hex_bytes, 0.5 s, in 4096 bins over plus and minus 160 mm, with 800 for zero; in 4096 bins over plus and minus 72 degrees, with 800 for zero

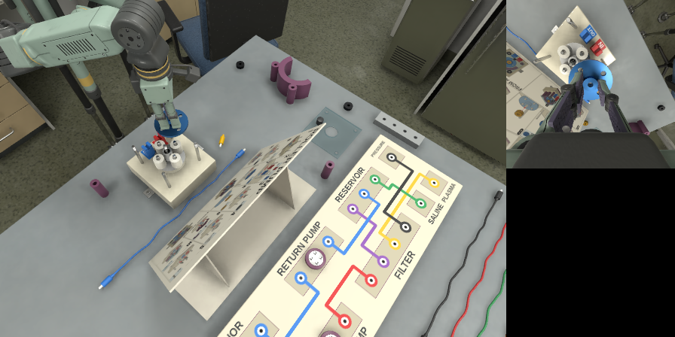R -177 598 456, 0 100 1, -14 -1 99, 24. Base. Camera 783, 2 88 47, 100 -3 0

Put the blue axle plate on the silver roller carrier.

8F664C8E57FF8037A1FFF800800800
